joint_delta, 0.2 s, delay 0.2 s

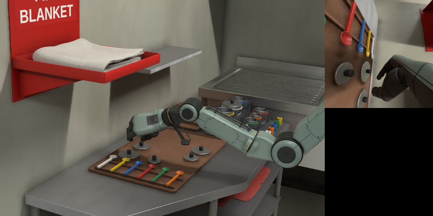R joints -69 32 79 -6 -49 -52, 403 717 69, 71 28 -65, -29 95 9, 14, tips 20 33 149, 21 79 150, 8 53 89, -14 48 80. Torso joints 545. Base. Camera -1286 713 716, 95 -5 -30, -3 -100 5

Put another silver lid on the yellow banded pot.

R466519439451545554499t500500501i500499500m500500500r500500499 B500500500
